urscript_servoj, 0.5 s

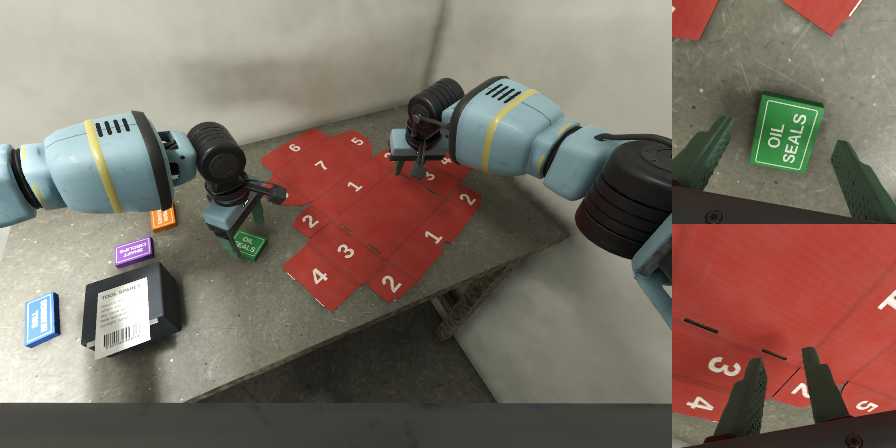R joints 103 16 -93 49 -103 64 -145, 707 -163 66, 31 2 -95, -4 100 1, 30. L joints 105 33 -100 89 84 -76 125, 533 180 45, 0 1 -100, -93 37 0, 81. Torso joints 441. Base. Head 0 52. Camera 170 0 546, 62 0 -79, 0 -100 0
servoj([1.8011, 0.2743, -1.6264, 0.8635, -1.8027, 1.1212, -2.5223]) # right
rq_move(185) # right
servoj([1.8404, 0.5829, -1.7526, 1.5463, 1.4638, -1.3213, 2.1803]) # left
rq_move(68) # left
set_torso([0.441])
set_base([0.000, 0.000, 0.0000])
set_head([0.0013, 0.9068])

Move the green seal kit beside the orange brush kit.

servoj([1.8011, 0.2734, -1.6262, 0.8616, -1.8024, 1.1212, -2.5233]) # right
servoj([1.7781, 0.5789, -1.7632, 1.4977, 1.4217, -1.2680, 2.1507]) # left
set_head([0.0028, 0.9048])
